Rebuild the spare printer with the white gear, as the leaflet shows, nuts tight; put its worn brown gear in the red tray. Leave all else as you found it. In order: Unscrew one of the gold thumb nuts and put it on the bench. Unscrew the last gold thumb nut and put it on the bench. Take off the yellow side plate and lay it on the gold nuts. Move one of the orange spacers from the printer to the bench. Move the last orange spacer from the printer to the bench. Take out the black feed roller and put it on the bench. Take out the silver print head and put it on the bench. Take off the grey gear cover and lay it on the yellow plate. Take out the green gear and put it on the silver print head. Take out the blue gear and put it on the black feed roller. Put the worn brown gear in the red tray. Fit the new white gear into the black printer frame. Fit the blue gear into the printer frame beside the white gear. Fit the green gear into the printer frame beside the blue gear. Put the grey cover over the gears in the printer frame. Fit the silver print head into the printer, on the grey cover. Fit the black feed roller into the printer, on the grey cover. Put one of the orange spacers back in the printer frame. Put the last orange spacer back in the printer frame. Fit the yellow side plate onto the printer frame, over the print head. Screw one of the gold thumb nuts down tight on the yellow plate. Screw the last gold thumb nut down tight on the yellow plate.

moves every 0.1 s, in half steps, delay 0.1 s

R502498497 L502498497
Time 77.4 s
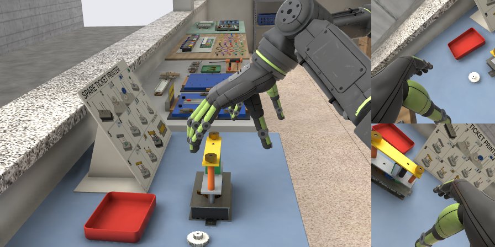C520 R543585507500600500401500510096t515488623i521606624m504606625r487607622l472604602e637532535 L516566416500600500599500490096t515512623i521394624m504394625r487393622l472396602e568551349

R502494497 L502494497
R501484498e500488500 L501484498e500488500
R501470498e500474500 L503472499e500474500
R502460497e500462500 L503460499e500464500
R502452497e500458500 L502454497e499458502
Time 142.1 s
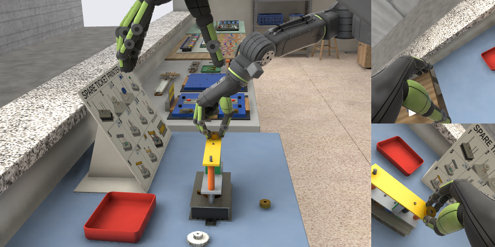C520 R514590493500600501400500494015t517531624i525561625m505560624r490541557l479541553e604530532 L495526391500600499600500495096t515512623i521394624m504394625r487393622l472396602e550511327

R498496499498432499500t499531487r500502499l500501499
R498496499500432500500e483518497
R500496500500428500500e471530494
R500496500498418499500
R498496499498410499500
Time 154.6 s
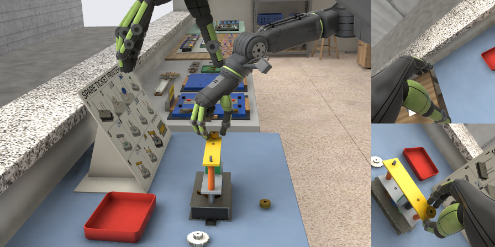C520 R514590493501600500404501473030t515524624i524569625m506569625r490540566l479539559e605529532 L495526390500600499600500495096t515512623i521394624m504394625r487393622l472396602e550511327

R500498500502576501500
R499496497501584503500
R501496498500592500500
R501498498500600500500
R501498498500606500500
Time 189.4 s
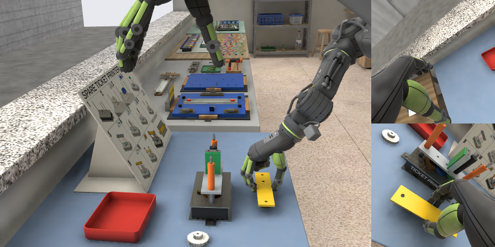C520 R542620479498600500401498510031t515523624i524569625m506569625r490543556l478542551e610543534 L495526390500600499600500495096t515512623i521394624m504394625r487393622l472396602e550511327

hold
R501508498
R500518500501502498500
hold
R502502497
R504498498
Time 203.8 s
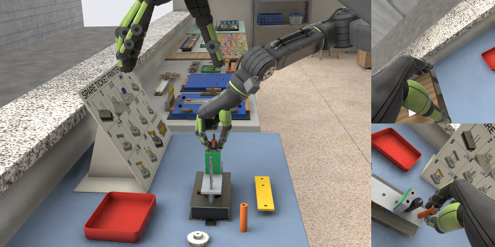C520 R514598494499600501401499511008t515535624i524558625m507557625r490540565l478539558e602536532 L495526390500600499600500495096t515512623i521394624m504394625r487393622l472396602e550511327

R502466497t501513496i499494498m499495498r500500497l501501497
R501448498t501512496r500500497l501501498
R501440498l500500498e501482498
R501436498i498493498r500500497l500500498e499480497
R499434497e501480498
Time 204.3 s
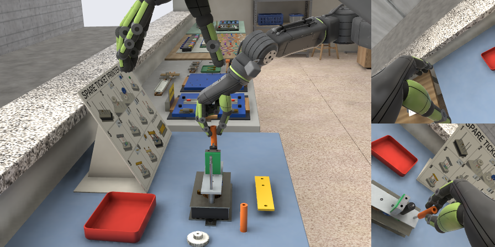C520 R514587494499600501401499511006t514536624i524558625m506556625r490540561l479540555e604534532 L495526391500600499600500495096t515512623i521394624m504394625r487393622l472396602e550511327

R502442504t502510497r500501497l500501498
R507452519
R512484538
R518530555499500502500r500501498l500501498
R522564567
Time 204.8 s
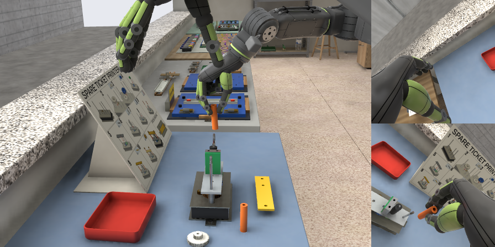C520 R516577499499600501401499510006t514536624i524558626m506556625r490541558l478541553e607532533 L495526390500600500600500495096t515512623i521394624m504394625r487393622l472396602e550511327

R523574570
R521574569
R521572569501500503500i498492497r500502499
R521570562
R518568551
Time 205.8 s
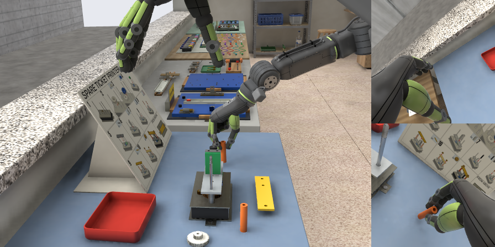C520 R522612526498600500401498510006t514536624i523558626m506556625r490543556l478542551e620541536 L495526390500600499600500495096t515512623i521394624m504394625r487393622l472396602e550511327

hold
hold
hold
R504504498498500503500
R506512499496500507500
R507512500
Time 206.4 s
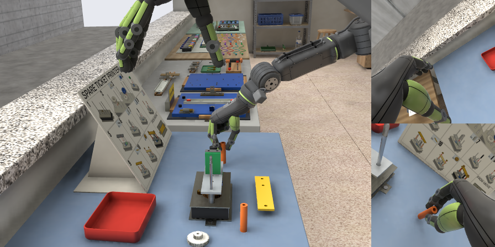C520 R523614526495600499401495510006t514536624i523558626m506556625r490543556l478542551e621541536 L495526390500600499600500495096t515512623i521394624m504394625r487393622l472396602e550511327

R504506498
R502502497
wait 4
Rt501505499i499496499m500499500
Rt500501500i500499500m500499500
Rt500498500i500502500m500502500
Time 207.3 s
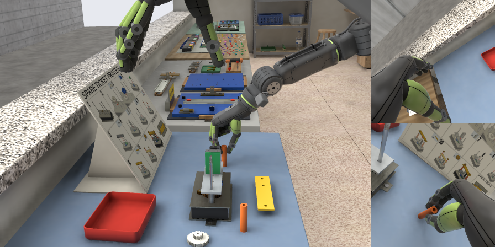C520 R523615526495600498401495510007t514536624i523559626m506556625r490543556l478542551e621542536 L495526390500600499600500495096t515512623i521394624m504394625r487393622l472396602e550511327

Rt500496500i500504500m500504500
Rt500490500i500510500m500512500r500499502l500499501
Rt501491500i500509499m500512500r500497503l501497503
Rt501494500i500505499m500508500r500499505l501498505
Ri500501500m501502500r500499503
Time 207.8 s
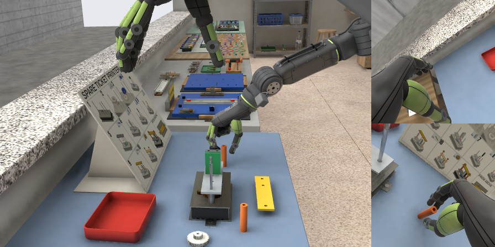C520 R523615526495600498401495511026t515526624i523568625m506567625r490541558l478540553e621542536 L495526390500600499600500495096t515512623i521394624m504394625r487393622l472396602e550511327

Rr500500502
Rr500501503l500501503
R501488498r500501504
R501470498
R501456498r500500502l500500501
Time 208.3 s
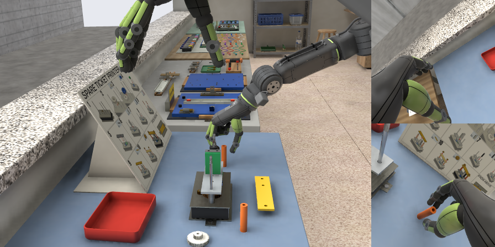C520 R523614526495600499401495510028t515525624i523568626m507568625r490542564l478540558e621542536 L495526390500600499600500495096t515512623i521394624m504394625r487393622l472396602e550511327

R501456498r500499501
R504468498l500499501
R502484497
Rr500499501
Rl501500501
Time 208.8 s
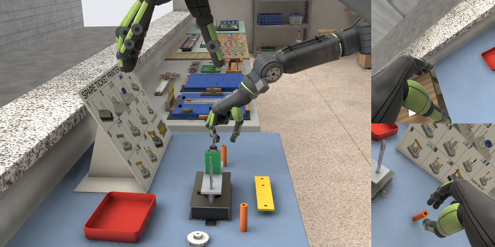C520 R523606526495600499401495510028t515525624i523568626m507568625r490541565l478539559e623541536 L495526390500600499600500495096t515512623i521394624m504394625r487393622l472396602e550511327

hold
Rt500499500i500502500
Rt500492502i499511502m499493496
Rt500478502i496524502m498479477
Rt500468500i496532499m499477461
Rt500471497i495526496m498487460
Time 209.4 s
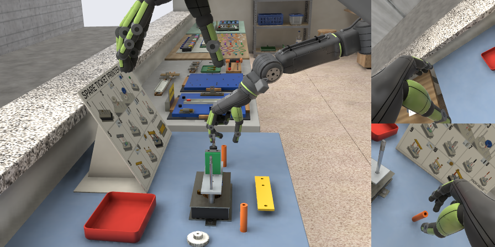C520 R523606526495600498401495510048t515506626i522590628m505549603r490540566l479539560e623541536 L495526390500600499600500495096t515512623i521394624m504394625r487393622l472396602e550511327

Rm500495472
Rm501500488
Ri497503499m501499494
hold
hold
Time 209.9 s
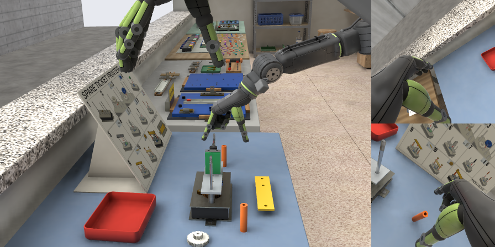C520 R523606526495600498401495510071t515488623i516604624m506544575r490540566l479539560e623541536 L495526390500600499600500495096t515512623i521394624m504394625r487393622l472396602e550511327

R501486498t500511501i499489501
R502476497i499484501
R502466489t500514501i500485501
R498462480t500512500i500488500
R493462465t500512500i500487500
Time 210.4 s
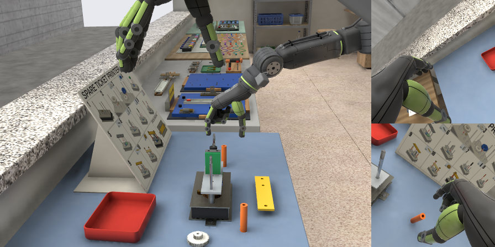C520 R523601525495600499401495510050t515501624i515589625m506544574r490540566l479539560e624541536 L495526390500600499600500495096t515512623i521394624m504394625r487393622l472396602e550511327

R490466452499500497500t500512500i500488500
R487472445t500511500i500488500
R486478442501500498500t500510500i500490500
R487478441501500498500t500509500i500495500e463482496 Le499502502
R488478439501500498500t500501500i500499500
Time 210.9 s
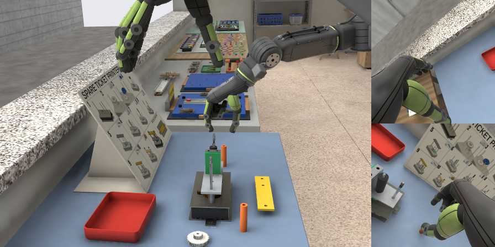C520 R519594511496600499401497511024t515518625i515572625m506544574r490540566l479539560e618539535 L495526390500600499600500495096t515512623i521394624m504394625r487393622l472396602e550511327

R487476441501500498500t501503499i501494499r500500499l500500499
R488480439t500504500i500497500r499500500l500500499
R487478441501500498500t500503500
R487480441t500507499i500495499m500500498r500500498l500500499
R488484443501500498500t500501500i500499500m500500501r501500500l500500501
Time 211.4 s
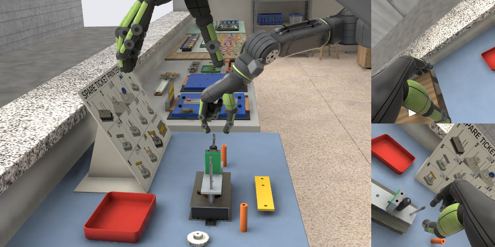C520 R515588495498600500401498511018t515523624i515569625m506544574r490540566l479539559e608535533 L495526390500600499600500495096t515512623i521394624m504394625r487393622l472396602e550511327

R490492447501500498500t500501500i500501500m500500501r500500501
R493508461501500498500
R495520474
R499522486
R503518495e493496496
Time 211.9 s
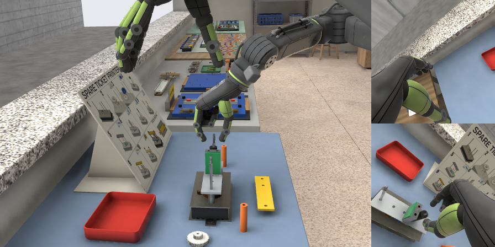C520 R513591485499600500401499511016t515525624i516569625m506544574r490540566l478539560e598533530 L495526390500600499600500495096t515512623i521394624m504394625r487393622l472396602e550511327

R504508498e497496498
hold
hold
hold
R501510498
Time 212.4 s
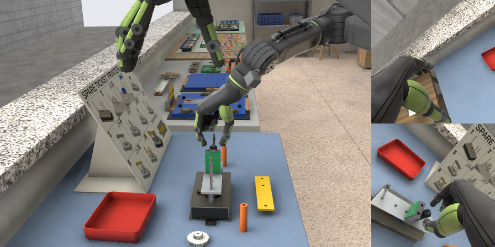C520 R513592485499600500401499511016t515525624i516569625m506544574r490540566l478539560e597533530 L495526390500600499600500495096t515512623i521394624m504394625r487393622l472396602e550511327

R501522498
R501524498
R501518498
R503510499
hold
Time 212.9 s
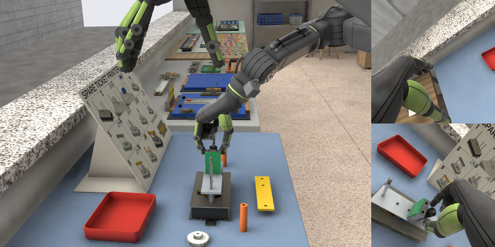C520 R513598485499600500401499511016t515525624i516569625m506544574r490540566l478539560e597534530 L495526390500600499600500495096t515512623i521394624m504394625r487393622l472396602e550511327

hold
R502496497
hold
hold
hold
R502496497
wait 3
R501498498t500504500i499496500
hold
Rt500504500i500496500
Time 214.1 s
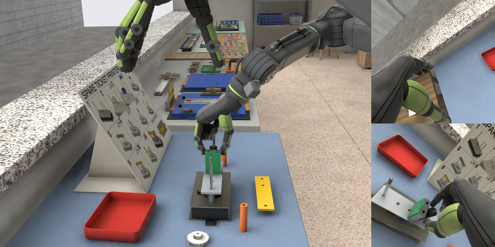C520 R513598485499600500401499511014t515527624i515567625m506544574r490540566l478539560e596534530 L495526390500600499600500495096t515512623i521394624m504394625r487393622l472396602e550511327

Rt500504500i501495500
Rt500504500i501495500
Ri500495500
Rt500499500i500495500
Rt500502499i500498499
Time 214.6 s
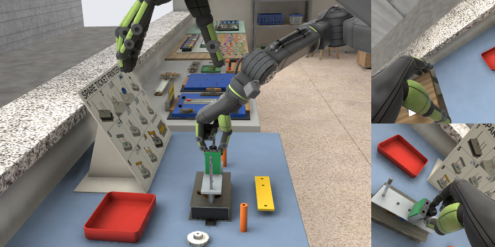C520 R513598485499600500401499511007t515531624i516562626m506544574r490540566l478539560e596534530 L495526390500600499600500495096t515512623i521394624m504394625r487393622l472396602e550511327

Rt501507498i501494498m500500498r500500498l500500498
Rt501513497i501492497m500500497r500500497l501500497
R502486497t501512497i502490497
R502466497m500500497r500500497l501501497
R501448498m500500497r500500497
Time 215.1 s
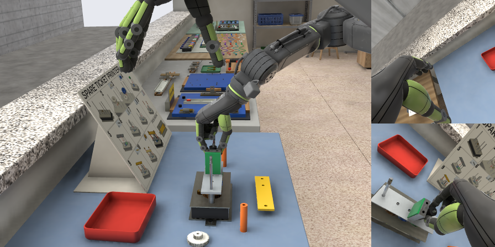C520 R513596485499600500401499511005t515532624i516560625m506544572r490540564l479539557e597534530 L495526391500600499600500495096t515512623i521394624m504394625r487393622l472396602e550511327

R501438498i501490497m500500497l501500498
R501434498m500500497r500500497l500500498
R502434497e502474497
R501434498m500500497r500501497l500500498e499474494
R501434498
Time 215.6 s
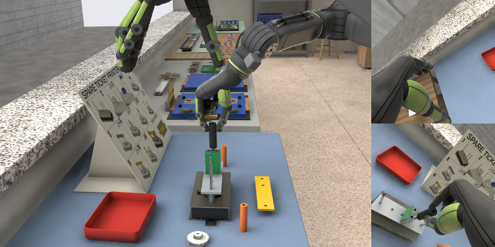C520 R513580485499600500401499511005t516532624i516560625m506544567r490540559l479540554e598528530 L495526390500600499600500495096t515512623i521394624m504394625r487393622l472396602e550512327

R500446507m500500497r500501498l500501498
R497464524
R492498544m500501497r500501498l500501498
R487542560502500501500
R485570571
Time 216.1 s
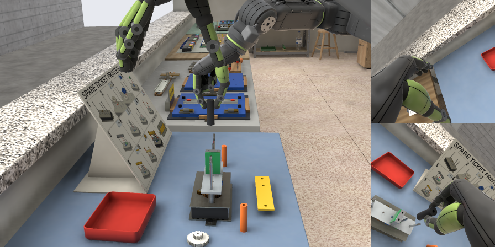C520 R512571490499600500401499511005t516532624i516560625m506544564r490541557l478541552e600528530 L495526390500600500600500495096t515512623i521394624m504394625r487393622l472396602e550511327

R484576572501500503500t500510497r499502499l500501500
R485574566
R488572558e505514503
R492568544
R495560523501500503500
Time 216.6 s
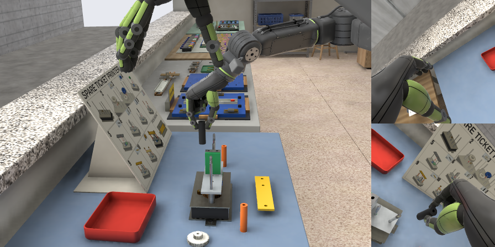C520 R506593510498600500401498511005t516533624i516560625m506545563r489543556l478542551e603535532 L495526391500600499600500495096t515512623i521394624m504394625r487393622l472396602e550511327

R499556509
R503552502
R503548499
R502542497
R502528497
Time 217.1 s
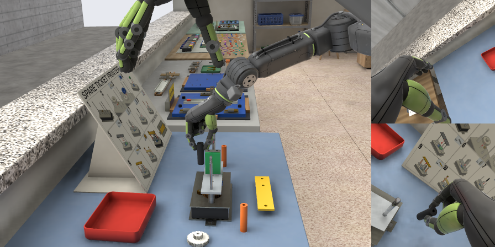C520 R506608513498600500401498511005t516533624i516560625m506545563r489543556l478542551e602538532 L495526390500600499600500495096t515512623i521394624m504394625r487393622l472396602e550511327

R501512498
R501500498
hold
hold
R504506498
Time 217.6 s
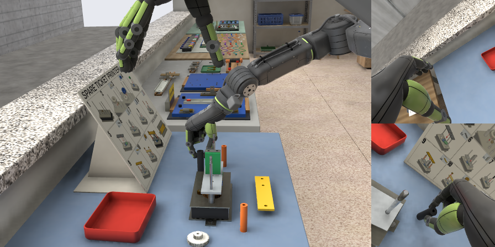C520 R506612513497600500401497511005t516533624i516560625m506545563r489543556l478542551e601540531 L495526390500600499600500495096t515512623i521394624m504394625r487393622l472396602e550511327

R505516496
R504512498
hold
hold
hold
Rt500505499i501494499
